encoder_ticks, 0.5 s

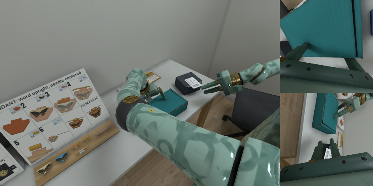R joints 25 66 -60 137 15 -43 158, 393 -160 924, 66 51 -54, 48 27 84, 22. L joints 82 13 -100 53 131 -75 20, 553 47 860, -13 -37 -92, 53 76 -38, 110. Torso joints 350. Base. Camera 160 382 1430, 61 -39 -69, -61 -79 -10
2337,2804,1360,3607,2218,1562,3844,22,2980,2196,906,2652,3543,1197,2274,110,350,0,0,2048

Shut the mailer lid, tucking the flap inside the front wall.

1876,2801,1798,3576,1998,1755,4020,22,2978,2193,902,2650,3536,1201,2278,110,351,0,0,2048
